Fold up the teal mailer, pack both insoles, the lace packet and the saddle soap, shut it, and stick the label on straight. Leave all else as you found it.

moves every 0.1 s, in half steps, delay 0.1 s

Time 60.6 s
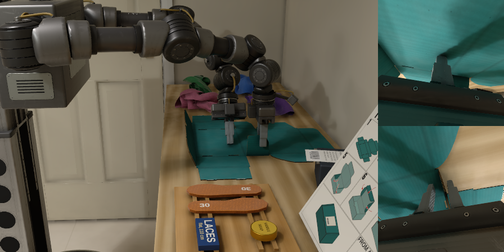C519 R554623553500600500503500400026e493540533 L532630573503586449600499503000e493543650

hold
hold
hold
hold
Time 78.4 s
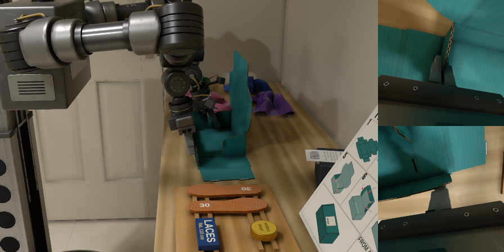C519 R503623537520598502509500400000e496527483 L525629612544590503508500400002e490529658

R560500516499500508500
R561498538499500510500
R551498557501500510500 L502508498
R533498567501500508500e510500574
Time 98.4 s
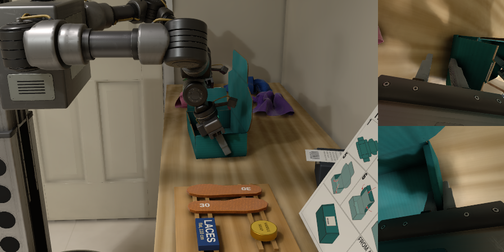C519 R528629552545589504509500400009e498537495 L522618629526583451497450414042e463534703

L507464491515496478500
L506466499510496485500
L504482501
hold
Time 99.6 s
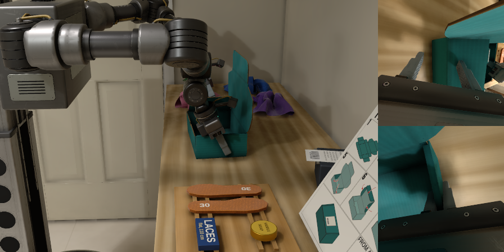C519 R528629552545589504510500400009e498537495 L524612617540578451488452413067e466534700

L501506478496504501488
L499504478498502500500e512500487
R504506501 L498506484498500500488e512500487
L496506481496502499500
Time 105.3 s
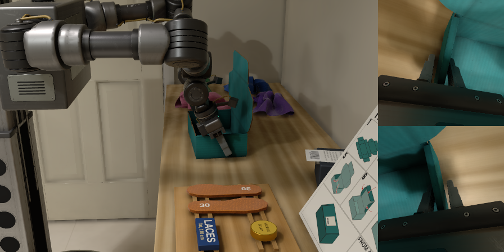C519 R528628551544590504509500400026e498537495 L522629611542591506511502401026e491529656

R466420497 L472424496
R459412490500500500505e489416494 L462416499498498500504
R467428463499502508500 L459418507496486501500
R483452431498504514511 L461426519492472503512e478432511
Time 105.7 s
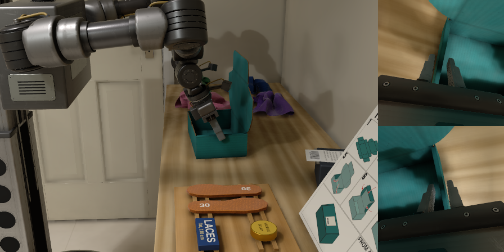C519 R522613551544590505509500400026e497523494 L516615610543590504510499401026e489518658

R500476409499506520500 L467440532485454506500e474440525
R508490398499506522506 L470454542479440507508e470456540
R512496397499506524500 L471460549475432507500e467466552
R512496399499506524506 L473460551475432507509
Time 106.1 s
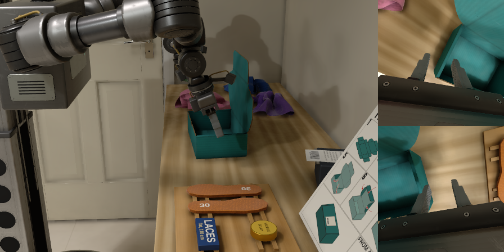C519 R521607533533594502506501400043e492517477 L509602616539592507540490409046e483506663

R510496398499506522500 L473462551475432507500
R510498394499506522506 L471462551475432507508
R510496394499508522500 L472462547475432507500
R510498398499508522505e475496458 L474462547477434507507
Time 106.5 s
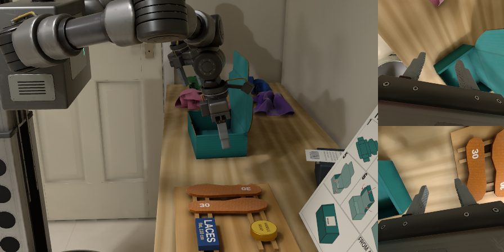C519 R523606512517599501502501400055e486518460 L503593627531595506579478442063e475501676

R510510407499506520500 L476464545477436507500
R508524422498504518500 L479470540481446506500e455486547
R505542450498502512500 L487482522489468505500
R503550480499502504500 L495494507496488501500
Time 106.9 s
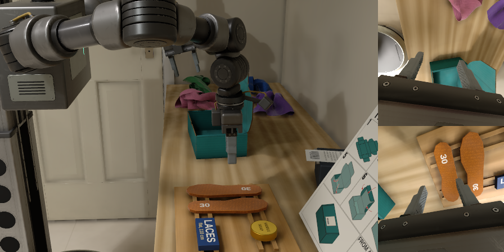C519 R525608492502600500497500400060e482519453 L498586636525597503596476487070e465498688

R501538496
hold
R500500502
hold
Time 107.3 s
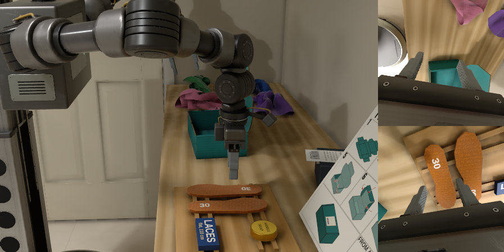C519 R526615489500600500496500400060e483523453 L497585637524597502597476492070e463497690

hold
hold
hold
R498498500 L498498500
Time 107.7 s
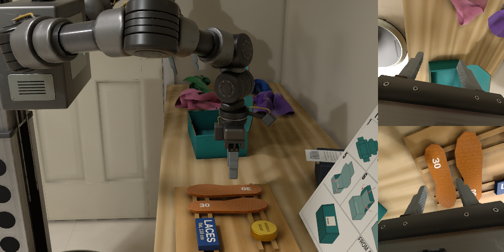C519 R525615490500600500496500400060e483523453 L497585637524597502597476492070e463497690

hold
hold
hold
hold
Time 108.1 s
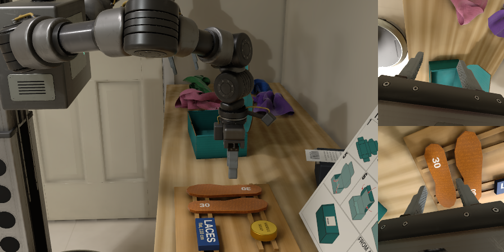C519 R525615490500600500496500400060e482523453 L497585637524597502597476492070e463497690

R500516500500498500500
R500534498
R500548498500496500500
R500554500
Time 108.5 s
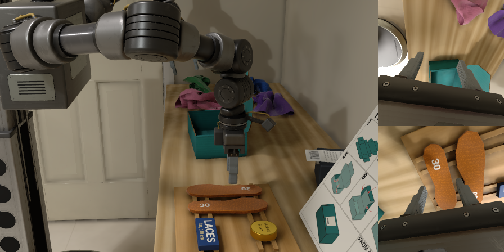C519 R525619489500600500497500400060e483525453 L497585637524597502597476492070e463497690

R500548500
R500536500
R498520500
hold
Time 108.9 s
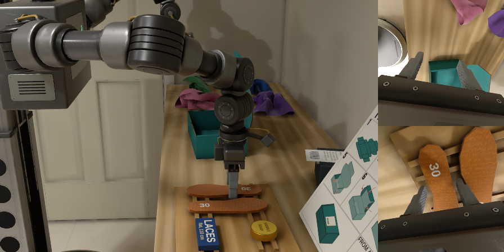C519 R525628489500600500498500400060e484531454 L497585637524597502597476492070e463497690

hold
hold
R500498500500500500476
hold
hold
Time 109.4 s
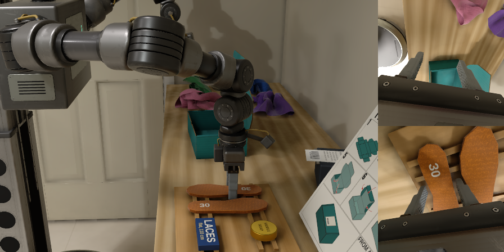C519 R525628489500600500498500400054e484532454 L497585637524597502597476492070e463497690

R500500500
hold
hold
hold
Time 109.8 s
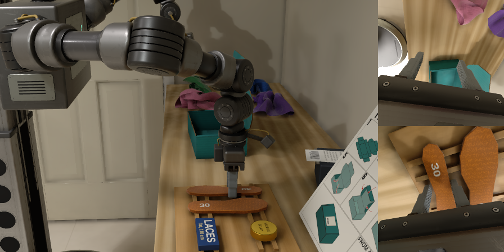C519 R525628489500600500498500400040e484531454 L497585637524597502597476492070e463497690

hold
R500474500
R499448504500502500500
R499432524500518500500
R496434546500538500500e507464521
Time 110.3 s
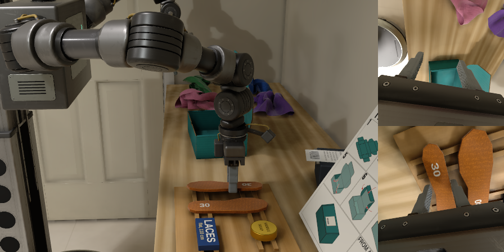C519 R526623490500600500498500400040e484528453 L497585637524597502597476492070e463497690

R495448570500558500500e518458545
R494466588500572502500e526468560
R493476596500578502500e529478568
R493476598500580500500e525478568
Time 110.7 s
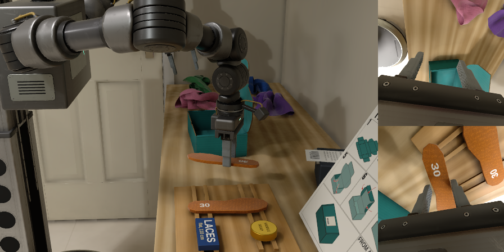C519 R524612503500600500460500408040e487521461 L497585637524597503597476492070e463497690

R493478596500578500500e523484568
R493480598500572500500e522484576
R492488602500558500500e521484586
R494494606500546500500e519492587
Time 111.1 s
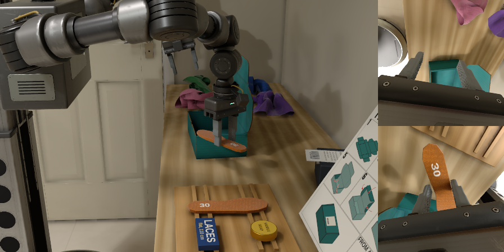C519 R523608523500600500418500443040e492517476 L497585637524597503597476492070e463497690

R494500604502534500500
R494504602502526500500
R494506602500522500500e508502594
R494506604500522500500e502496605
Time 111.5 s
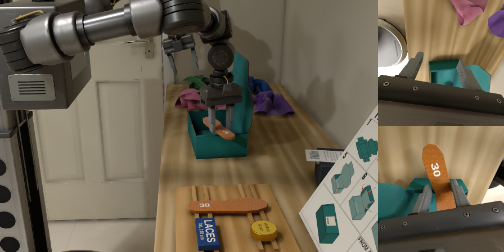C519 R522607546500600500405500467040e496518494 L497585637524597502597476492070e463497690

R496504604500522498500e497502600
R495506600500522498500e493512594
R495506586500518500500 L500500500
R497502564502514500500
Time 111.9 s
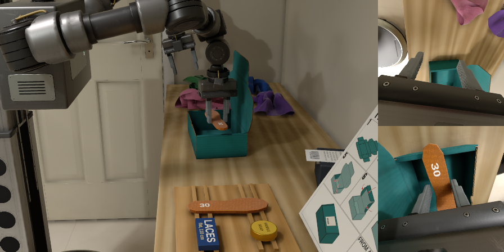C519 R521609568500600500401500483040e495518516 L497585637524597502597476492070e463497690

R499500536
R498500512
hold
R500500498500500500500
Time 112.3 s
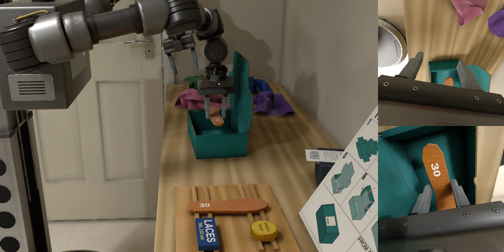C519 R520609577500600500401500490040e494520525 L497585637524597502597476492070e463497690

hold
hold
R502520500
R506542499500502500500
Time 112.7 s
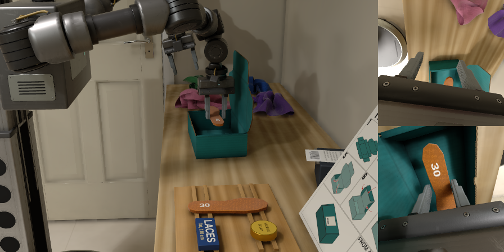C519 R520609577500600500401500490040e494520525 L497585637524597502597476492070e463497690

R506562499
R506568501
R502568500
R500558500
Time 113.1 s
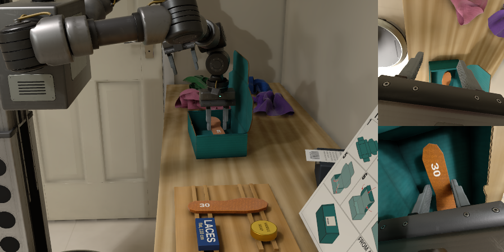C519 R521619576499600500400499491040e495529526 L497585637524597502597476492070e463497690

R498546498
R500528500
R500512500
R498504500500500500520
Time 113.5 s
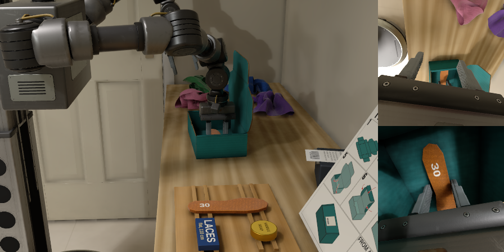C519 R522631577500600500400500491040e495536527 L497585637524597502597476492070e463497690

hold
hold
hold
hold
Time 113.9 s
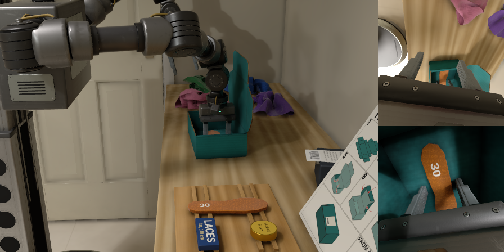C519 R522631577500600500400500491060e495536527 L497585637524597502597476492070e463497690

hold
R500500500
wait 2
R500474500
R500444500
R500416500e497436492
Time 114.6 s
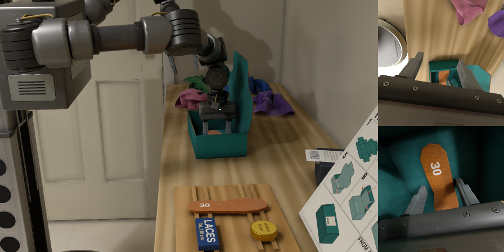C519 R522628577500600500400500490060e495535527 L497585637524597502597476492070e463497690

R499404494500498500500
R498412473500490500500
R497430447500478500500
R499460419500466500500
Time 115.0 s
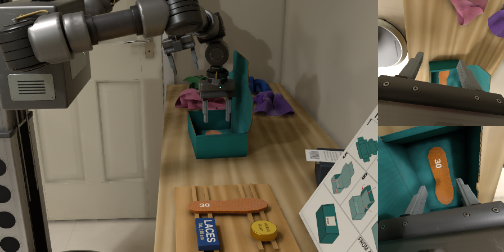C519 R521610573500600500401500486060e495521523 L497585638524597502597476492070e463497690

R497484399500460500500
R496498393500456502500e499474403
R496498395500456502506
R496498395498456500500
